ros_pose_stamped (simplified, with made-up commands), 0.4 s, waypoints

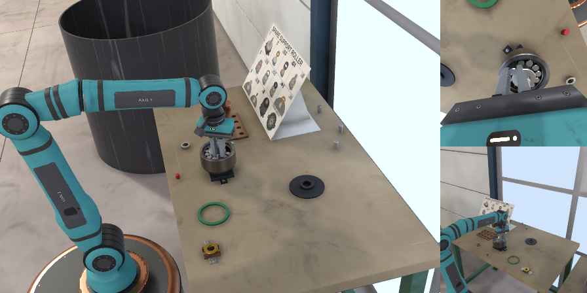R 506 -2 107, 0 0 -100, -87 49 0, 14. Base. Camera 344 -1288 1063, 11 80 -59, 98 -20 -10
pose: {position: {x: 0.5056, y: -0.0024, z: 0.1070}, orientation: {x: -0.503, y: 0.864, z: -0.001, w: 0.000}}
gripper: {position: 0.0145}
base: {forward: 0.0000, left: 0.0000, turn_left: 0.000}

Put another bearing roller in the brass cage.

pose: {position: {x: 0.5057, y: -0.0025, z: 0.1034}, orientation: {x: -0.503, y: 0.864, z: -0.001, w: 0.001}}
gripper: {position: 0.0005}
base: {forward: 0.0000, left: -0.0002, turn_left: 0.000}
